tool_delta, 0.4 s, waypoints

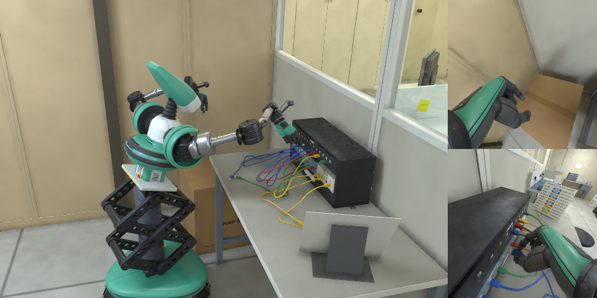R 365 824 1896, 47 88 2, 26 -12 -96, 1, tips 20 36 124, 22 59 125, 6 45 63, -10 43 55, -22 42 50. L -112 814 2384, 21 98 -8, -33 0 -95, 14, tips 15 -27 124, 15 -68 126, 6 -43 74, -10 -40 66, -21 -39 59. Base. Camera 1776, 0 41 91, 100 0 0

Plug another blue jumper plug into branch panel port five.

R481528494500499502499t502522491i498478491m500500500r500500500l500500500 L500500500500500500501t500500500i500500500m500500500r500500500l500500500 B519513508
